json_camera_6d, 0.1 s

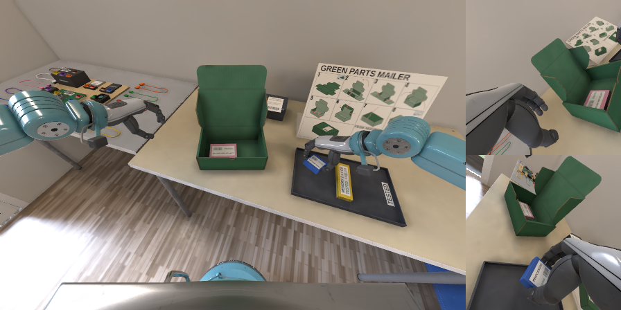R 279 25 524, 0 62 78, -58 -64 50, 50, tips 15 13 124, 21 79 126, 4 79 125. L -240 -85 480, 24 37 90, -44 87 -24, 42, tips 15 -19 124, 21 -75 125, 4 -75 125. Base. Head 0 52. Camera 1318, 0 -62 -79
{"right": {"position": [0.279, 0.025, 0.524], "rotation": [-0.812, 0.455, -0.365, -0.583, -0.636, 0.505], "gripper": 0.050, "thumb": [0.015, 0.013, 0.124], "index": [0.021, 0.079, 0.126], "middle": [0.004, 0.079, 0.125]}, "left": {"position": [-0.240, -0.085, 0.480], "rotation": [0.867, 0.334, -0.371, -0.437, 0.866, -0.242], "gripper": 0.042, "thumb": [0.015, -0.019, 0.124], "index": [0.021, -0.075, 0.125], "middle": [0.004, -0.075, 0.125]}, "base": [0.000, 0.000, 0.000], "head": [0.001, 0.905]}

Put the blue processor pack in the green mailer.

{"right": {"position": [0.219, -0.007, 0.524], "rotation": [-0.864, 0.396, -0.310, -0.503, -0.678, 0.536], "gripper": 0.035, "thumb": [0.016, 0.029, 0.122], "index": [0.020, 0.068, 0.124], "middle": [0.004, 0.073, 0.124]}, "left": {"position": [-0.240, -0.085, 0.480], "rotation": [0.866, 0.334, -0.372, -0.437, 0.867, -0.241], "gripper": 0.042, "thumb": [0.015, -0.018, 0.124], "index": [0.021, -0.075, 0.125], "middle": [0.004, -0.075, 0.125]}, "base": [0.000, 0.000, 0.000], "head": [0.001, 0.905]}
